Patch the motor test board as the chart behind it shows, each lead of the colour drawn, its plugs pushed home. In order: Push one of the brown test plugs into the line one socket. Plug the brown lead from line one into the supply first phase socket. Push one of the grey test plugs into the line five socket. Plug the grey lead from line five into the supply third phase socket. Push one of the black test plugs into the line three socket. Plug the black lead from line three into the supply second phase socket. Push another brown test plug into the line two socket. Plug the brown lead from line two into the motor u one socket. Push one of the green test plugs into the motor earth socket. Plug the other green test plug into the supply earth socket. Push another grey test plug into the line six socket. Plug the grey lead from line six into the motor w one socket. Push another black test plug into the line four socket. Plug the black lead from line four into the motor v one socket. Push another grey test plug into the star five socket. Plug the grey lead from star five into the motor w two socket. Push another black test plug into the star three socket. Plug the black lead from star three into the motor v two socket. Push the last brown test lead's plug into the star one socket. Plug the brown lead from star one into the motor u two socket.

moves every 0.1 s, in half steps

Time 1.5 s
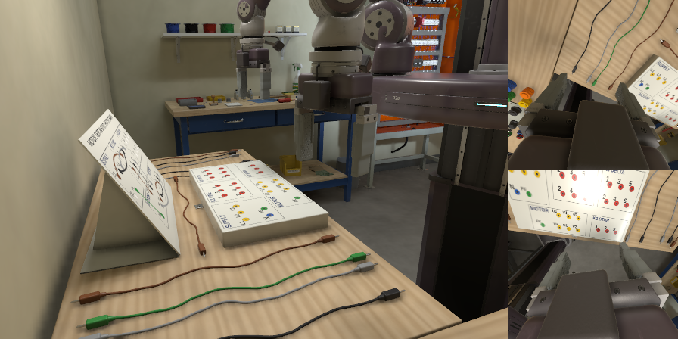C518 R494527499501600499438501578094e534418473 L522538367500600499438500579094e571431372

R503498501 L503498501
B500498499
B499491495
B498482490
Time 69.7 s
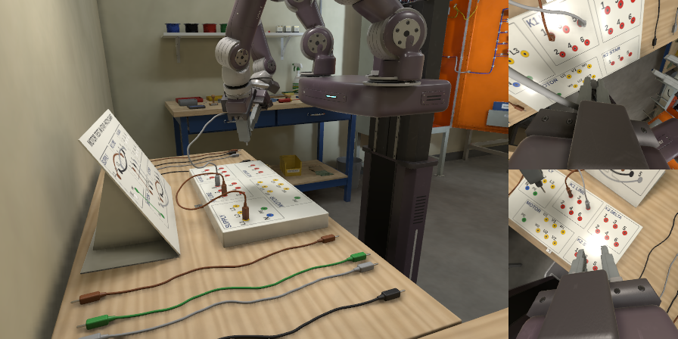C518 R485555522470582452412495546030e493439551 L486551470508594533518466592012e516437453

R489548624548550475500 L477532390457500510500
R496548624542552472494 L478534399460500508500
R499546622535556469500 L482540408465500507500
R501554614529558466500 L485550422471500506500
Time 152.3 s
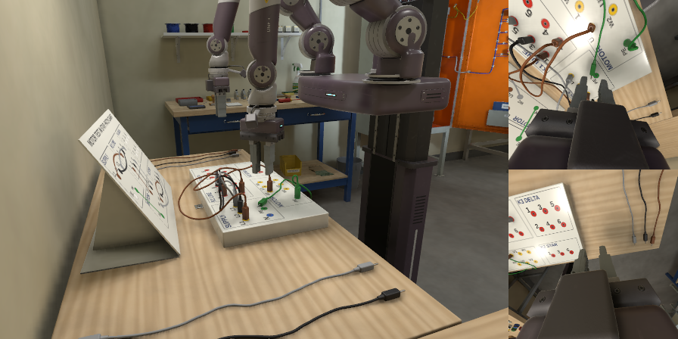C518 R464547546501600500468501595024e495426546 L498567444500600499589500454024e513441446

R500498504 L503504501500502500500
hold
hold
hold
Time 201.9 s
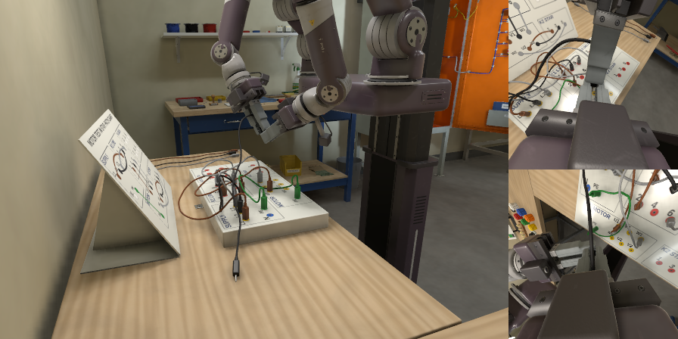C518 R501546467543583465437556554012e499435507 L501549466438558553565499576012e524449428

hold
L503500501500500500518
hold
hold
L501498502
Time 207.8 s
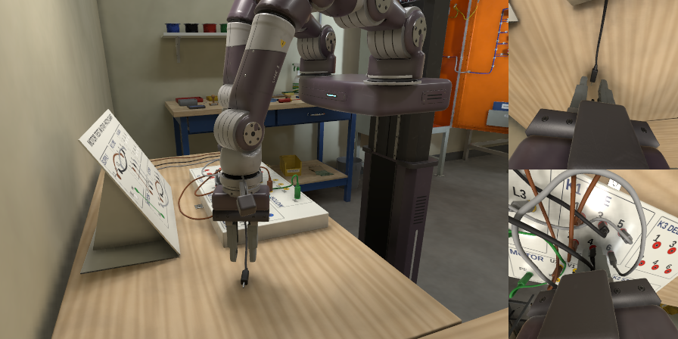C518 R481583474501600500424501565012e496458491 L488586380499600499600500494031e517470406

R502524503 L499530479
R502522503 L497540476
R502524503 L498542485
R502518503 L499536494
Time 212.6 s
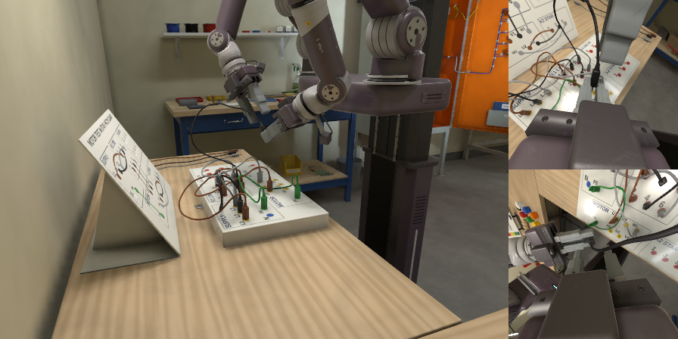C518 R499537473544582463438558554040e501430514 L501549466438558552564500577012e520449427

L501500502500502500500
hold
L501500502500500500500
hold
L503498501
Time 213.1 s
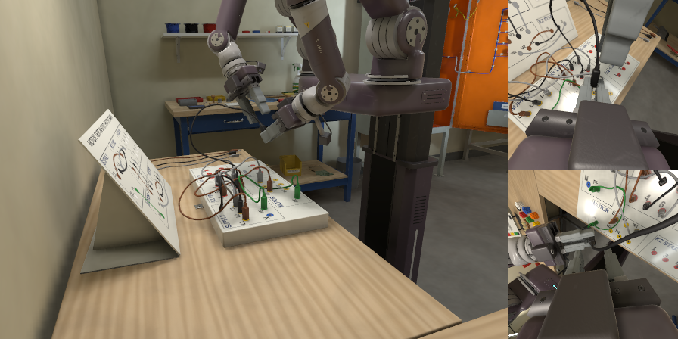C518 R499537473544582463438558554040e501430514 L501549466438558553565499576012e520449427

hold
hold
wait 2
L500500500
hold
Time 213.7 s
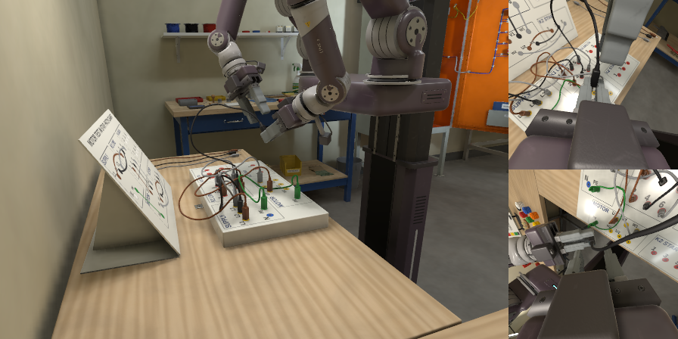C518 R499537473544582463438558554040e501430514 L501549466438558553565499576012e520449426

hold
hold
R502504496
R504510491501500502500
R507520484
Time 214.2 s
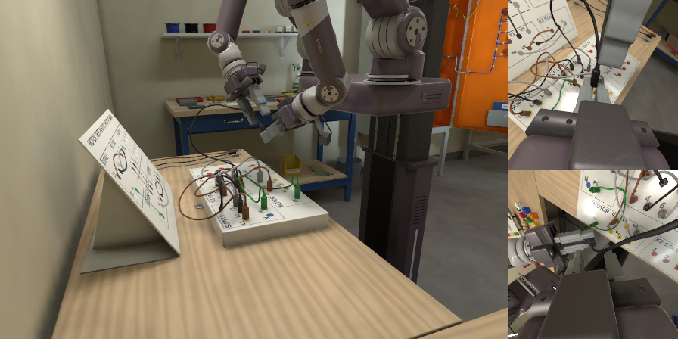C518 R499539472544582463438557554040e501430513 L501549466438558553565499576012e520449426

R508526479502498503500
R509526480
R510522485
R508514490
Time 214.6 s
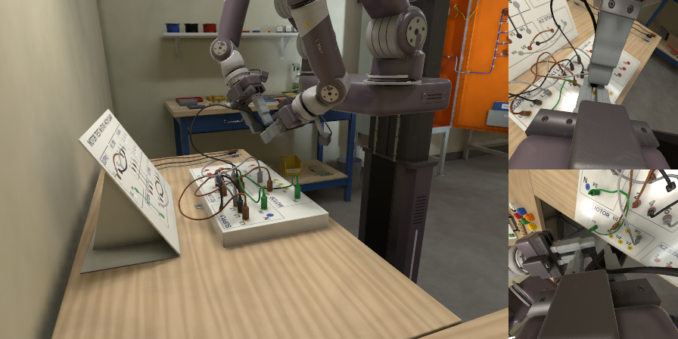C518 R500544468543583465437556554040e500434508 L501549466438558553565499576012e520449426

R505508497
R503502501
hold
hold
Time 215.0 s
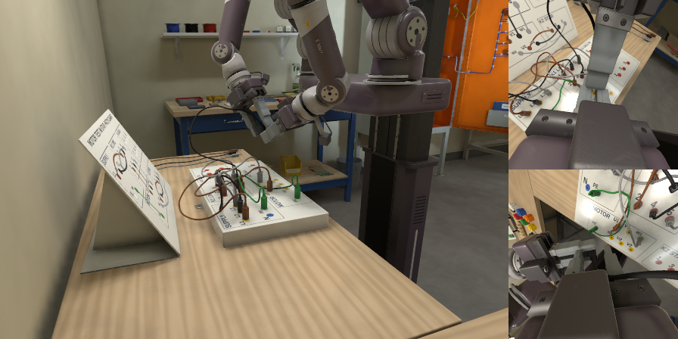C518 R501545467543583465437556554040e500435507 L501549466438558553565499576012e520449426

R503498501500500500460
hold
hold
hold
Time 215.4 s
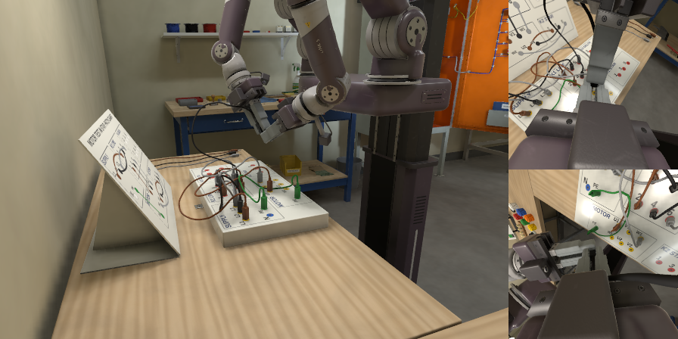C518 R501545467543583465437556554012e500435507 L501549466438558553565499576012e520450426

hold
hold
hold
hold
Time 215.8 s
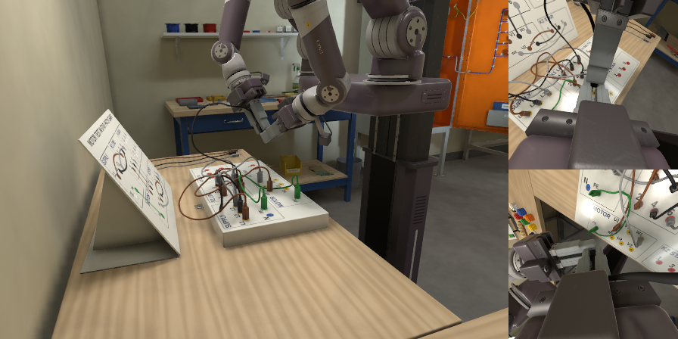C518 R501545467543583464437556554012e500435507 L501549466438558553565499576012e520450426

L501500502500500500518
hold
hold
hold
L506494499
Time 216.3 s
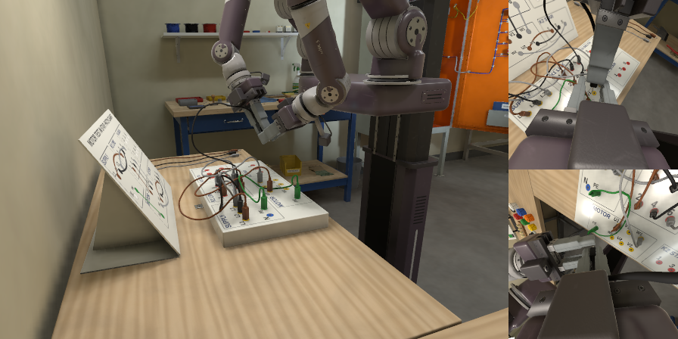C518 R501545467543583465437556554012e500435507 L501549466438558553565499576030e520450426

L513488494
R502502503504500502500 L517484482496500498500e530470488
R501508506508500509500 L521480466490500492500e550450490
R501520513517500520500 L521482450482498483500e562430506
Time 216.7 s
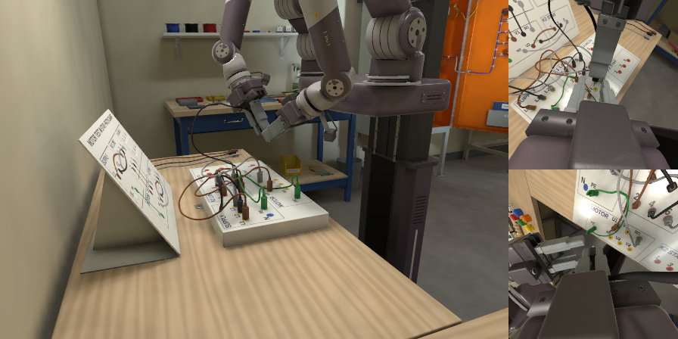C518 R501546467542584466436554555012e501435507 L503547463439560552565500576030e526444424

R501532521529500532500 L516490434472494473500e566418532
R501546525536500539500 L509498422462490465500e559422551
R499554529536500544500 L504504414459482459500
R498564524531500540500 L503506412460474457500
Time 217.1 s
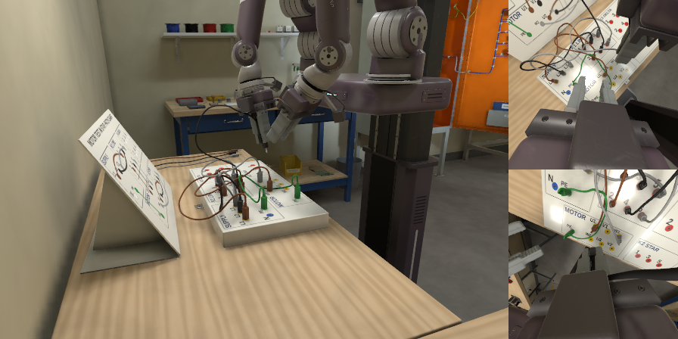C518 R501556473517598489426521564012e507435499 L506546446453583530559504581030e538429431

R499570517523500530500 L511506414463464455500
R500568512514500519500 L516500415468456456500
R502560508506500510500 L518498419472450458500
R503546505 L520498422478446464500
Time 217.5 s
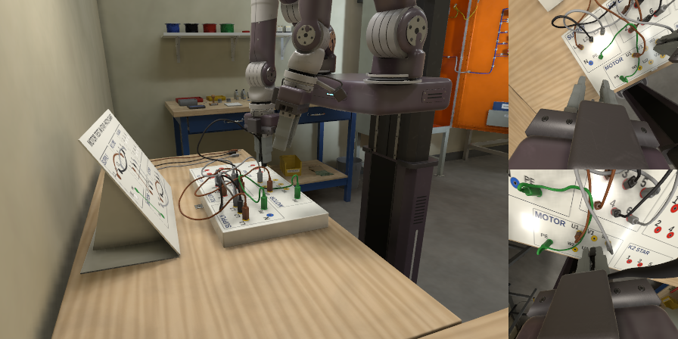C518 R500570475502600501424501565012e509444489 L509547428478598499535509593030e538423437

R502528503501500502500 L520496429484442470500
R502512503 L519496435495438477500e488506477
L514496442505438485500
L510496452514442492500
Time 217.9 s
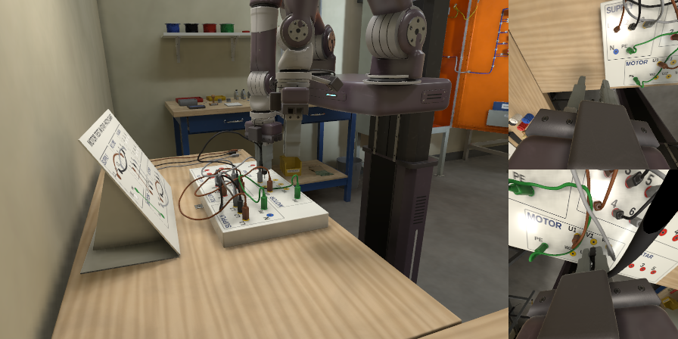C518 R500574475501600501424500565012e508448487 L512547415497599490500510599030e535424432

L503498456514452496500
R501500502 L501500464512466500500
L501500474505480501500
L502500485503492501500
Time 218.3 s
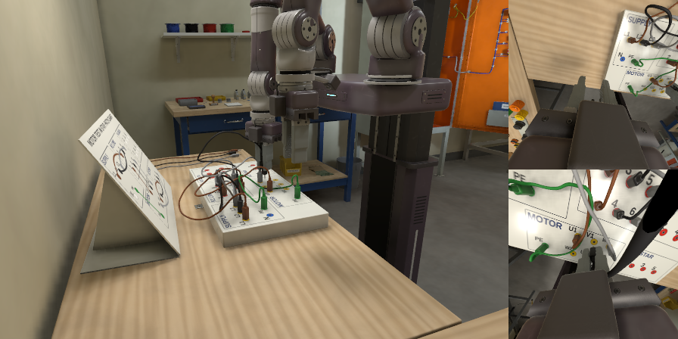C518 R501574475501600501424500565012e508448487 L513547405501600500468500595030e536426424

L502498496500498500500
L501498502
hold
hold
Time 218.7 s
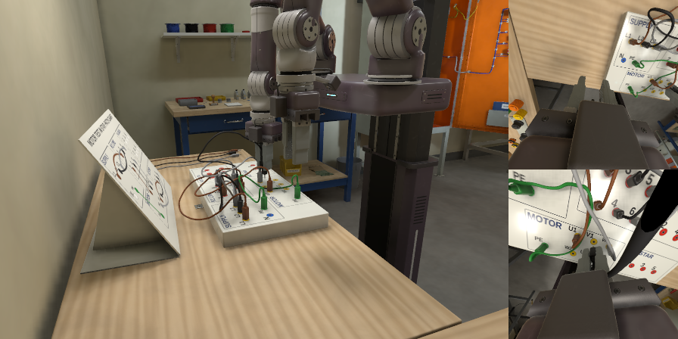C518 R501574475501600501424500565012e508448487 L514547404501600500467500594030e536427423

R501512506498502501500
R502524508
R501528506
R499524503
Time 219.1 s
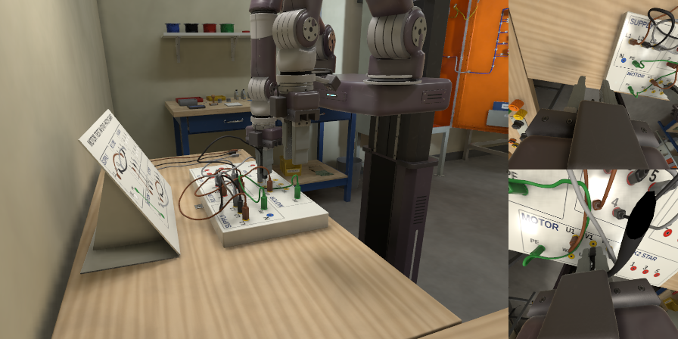C518 R501577476501600501424500566012e507452486 L514547404501600500467500594030e536427423

R501520502
R500514500
R500508500
R501506502
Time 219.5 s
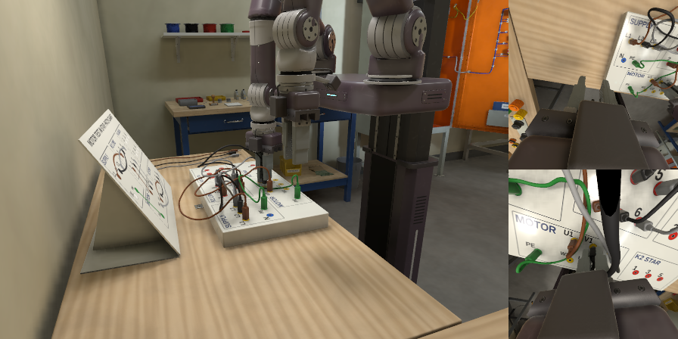C518 R501581476501600501424500566012e506455485 L514547404501600500467500595030e536427423

hold
hold
L501498502
hold
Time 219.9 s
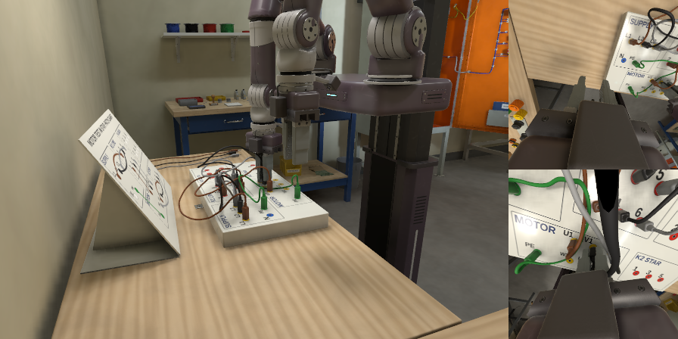C518 R501582476501600501424500565012e506455485 L514547404501600500467500595030e536427423

hold
R501508502
R501516502
R501520502
R501522502
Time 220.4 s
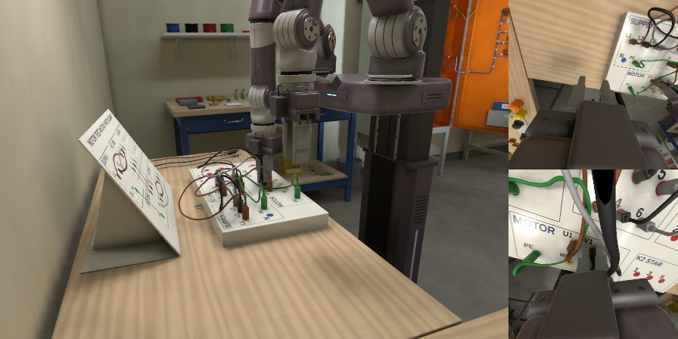C518 R501583476501600500424500565012e506456484 L514547404501600500467500595030e536427423

R501522502
hold
R499520503
hold
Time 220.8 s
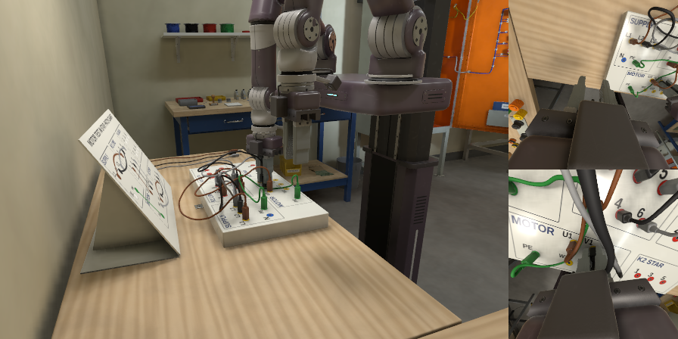C518 R501584476500600500424500566012e506457484 L514547404501600500467500595030e536427423

hold
hold
R501508502
R502500503
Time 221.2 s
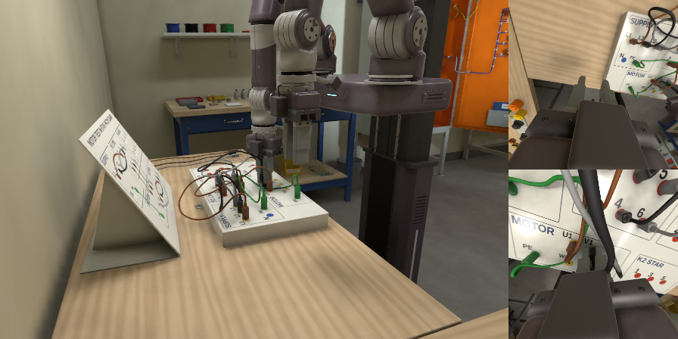C518 R501584476500600500424500566012e506457484 L514547404501600500467500595030e536427423

R502498503
hold
hold
hold
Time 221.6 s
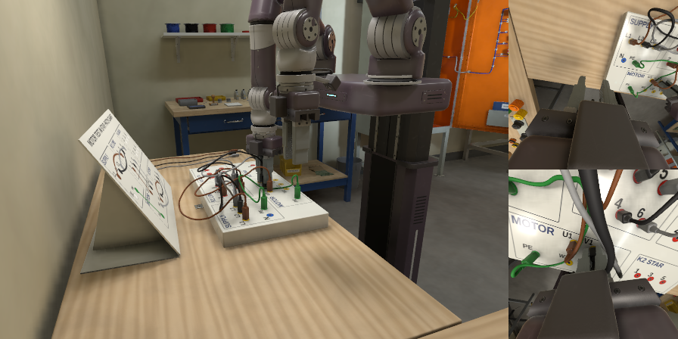C518 R501584476501600500424500565012e506457484 L514547404501600500467500595030e537427424

R502498503500500500512
hold
hold
R501498502
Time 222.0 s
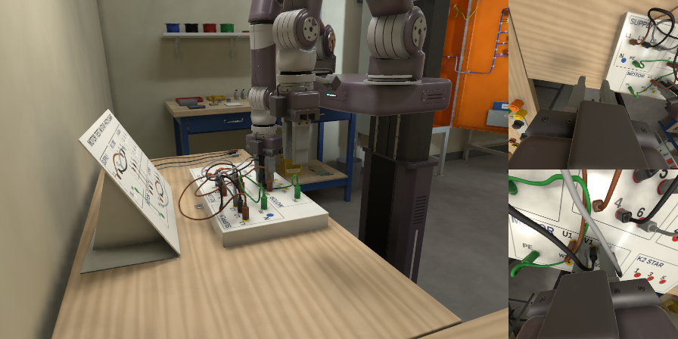C518 R501583476501600500424500565024e506457484 L514547404501600500467500595030e537427423

R501496502
R501488502
R501476502
R501452502
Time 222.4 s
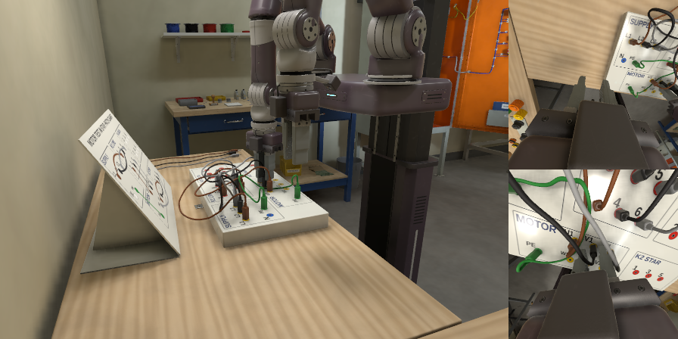C518 R501580476501600500424500565024e506454485 L514547404501600500467500595030e536427423

R501430502
R501412502
R501404506
R498412520
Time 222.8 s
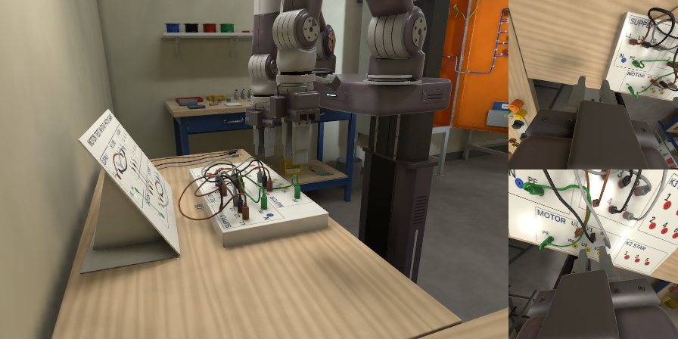C518 R501562476500600500424500565024e511439492 L514547404501600500467500595030e536427423

R492432537500502500500
R484460566502504499500
R478484591502506499500
R472504608500508500500
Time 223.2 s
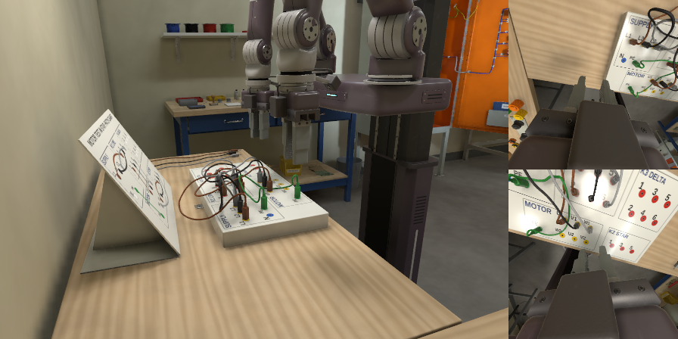C518 R498554488501600500426501567024e510430504 L514547404501600500467500595030e536427423

R471512618501512502500
R472516623503516501500e452508571 Le499500498
R473518624502520499500e459514583 Le499500498
R470516624500522500500e469516596 Le499500498
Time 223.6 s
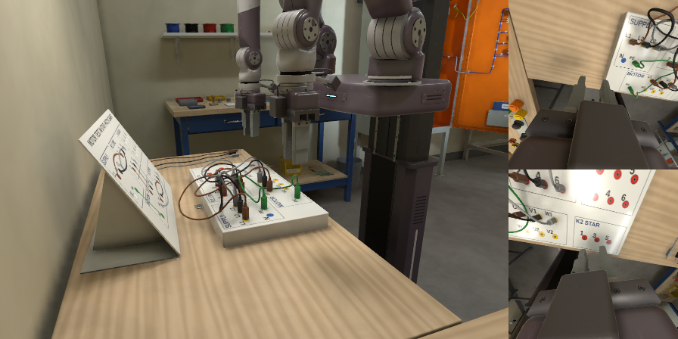C518 R491558516501600500435500576024e500431518 L514547404501600500467500595030e537427423

R470514624500524500500e481516603 Le496500498
R470514624500526500500e493520605 Le496500498
R470514624500526500500e498520604 Le497498499
R470514624500524500500e492520598
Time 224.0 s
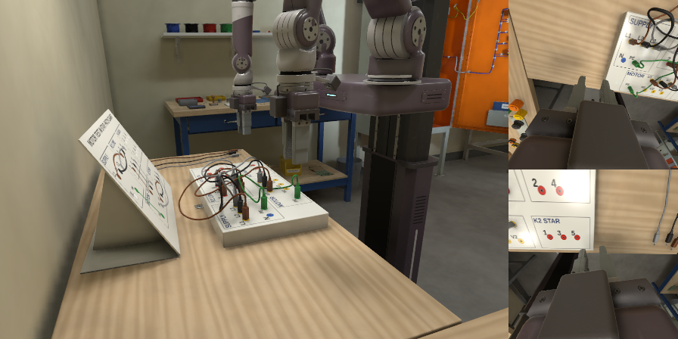C518 R484562541501600500450501587024e496435539 L514547404501600500467500595030e536426423

R470516624501522502500e486520595
R471516625501518502500e486522593
R471516625503516501500e493524589 Le499500498
R473520622503512501500
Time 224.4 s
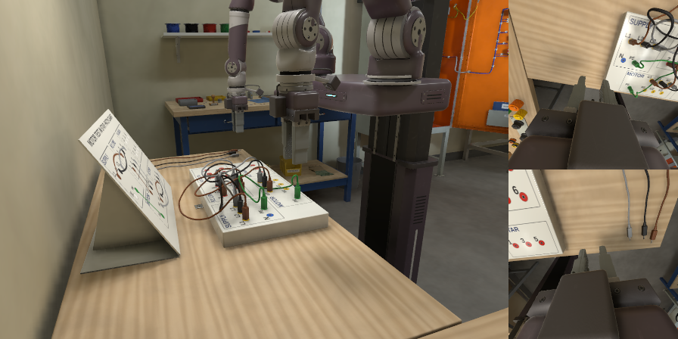C518 R478565565501600499462501592024e494439559 L513547404501600500467500595030e536427423

R477528612
R479542597503500501500
R483556580503496501500
R487566559503492501500
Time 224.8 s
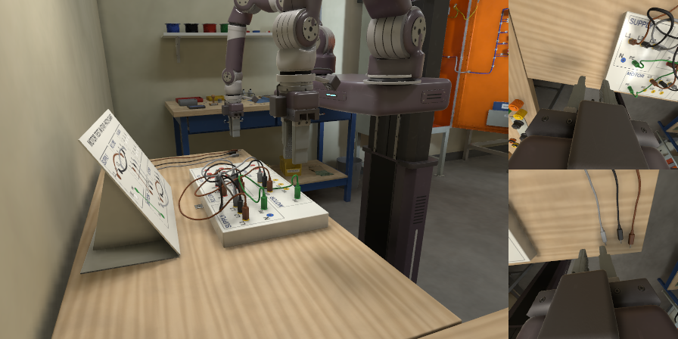C518 R473575584501600499461502592024e491449574 L513547405501600500467500595030e536426423

R492566540503490501500
R496550524503490501500
R499530514
R501514506501498502500
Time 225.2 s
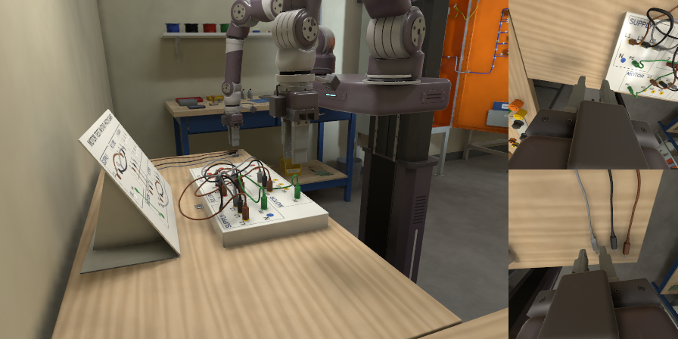C518 R472585589501600499456501590024e488460579 L513547405501600500467501595030e536426423

R501504502
hold
hold
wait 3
R503498498
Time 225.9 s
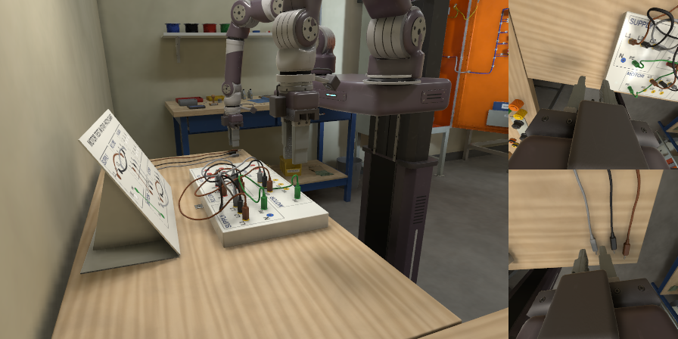C518 R472585589501600500456501590024e488460580 L513547405501600500467501595030e536426423

hold
hold
hold
R508506505500498500500
R516516507
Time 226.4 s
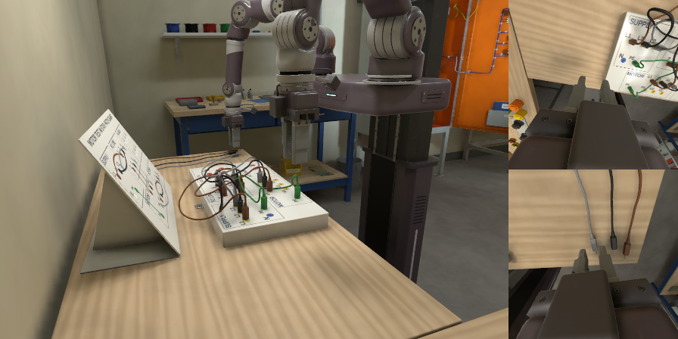C518 R473586589501600500455501589024e488461580 L513547404501600500467501595030e536426423

R522528510
R523536512500498500500
R517538508
R508536505
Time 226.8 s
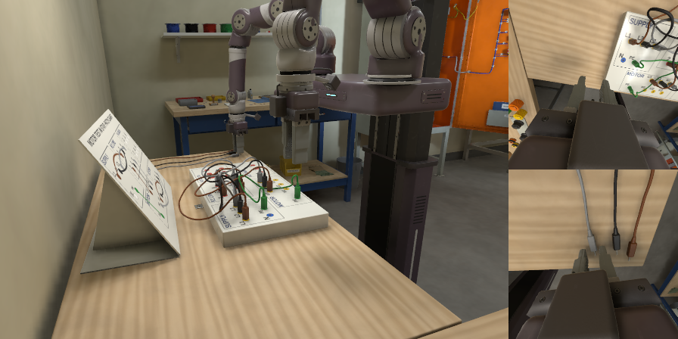C518 R476594591501600499454501589024e488467583 L513547405501600500467501595030e536426423

R503526501
R502514499
R502504499
R503500501
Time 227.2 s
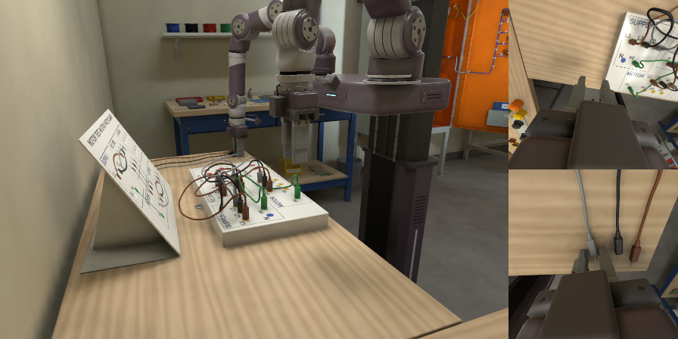C518 R476597591501600499454501589024e487471584 L513547405501600500467501595030e536426423

hold
R502498499500500500476
R502498499
hold
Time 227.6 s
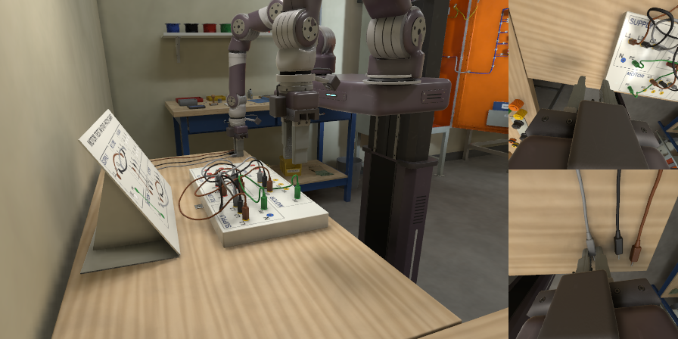C518 R476597591501600499454501589012e487471584 L513547405501600500467501595030e536426423

hold
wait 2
R502488499 L501498506503500501510
R502474499503498501500 L498494515504502500500
R503450501507490503500 L495490531507506500500
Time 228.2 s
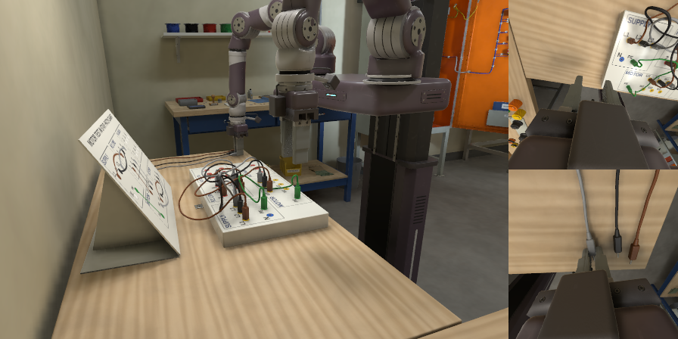C518 R476595591501600500454500589012e488469583 L513547406501600501468499595040e536426424

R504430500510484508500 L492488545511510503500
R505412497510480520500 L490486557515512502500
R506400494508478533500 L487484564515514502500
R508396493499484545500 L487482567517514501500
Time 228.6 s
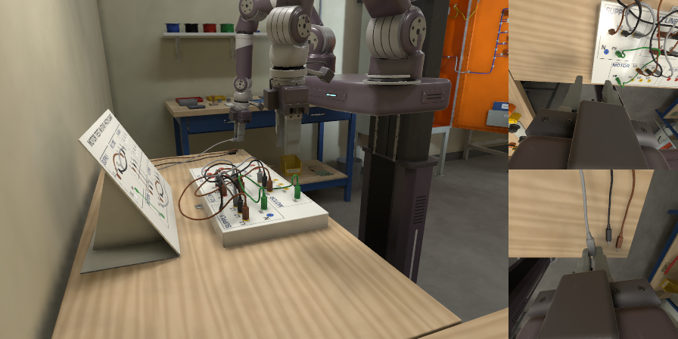C518 R477577591486599506443487581012e497452579 L510544417500599510476490597040e536424429

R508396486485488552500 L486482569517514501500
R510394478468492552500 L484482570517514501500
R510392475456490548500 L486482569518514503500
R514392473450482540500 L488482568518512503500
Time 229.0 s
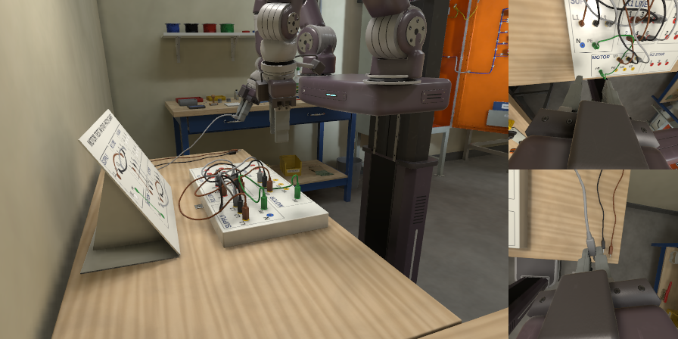C518 R478558588456589492444480580012e511436588 L507541430502598520485481597040e535423434

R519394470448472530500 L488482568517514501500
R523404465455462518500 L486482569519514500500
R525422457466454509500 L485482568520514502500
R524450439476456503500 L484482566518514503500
